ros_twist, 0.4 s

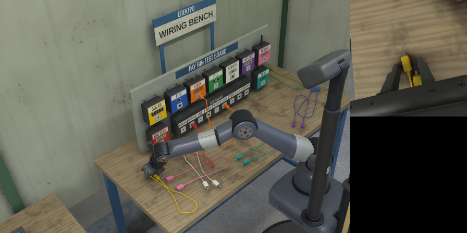R 533 534 15, 49 6 -87, 13 -99 0, 36. Base. Camera -602 1150 1242, 67 -46 -58, -62 -78 -8

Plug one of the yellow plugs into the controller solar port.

twist: {linear: {x: 0.000, y: 0.001, z: -0.001}, angular: {x: 0.00, y: 0.00, z: 0.00}}
gripper: {position: 0.000}
cmd_vel: {linear: {x: 0.000, y: 0.000}, angular: {z: 0.000}}
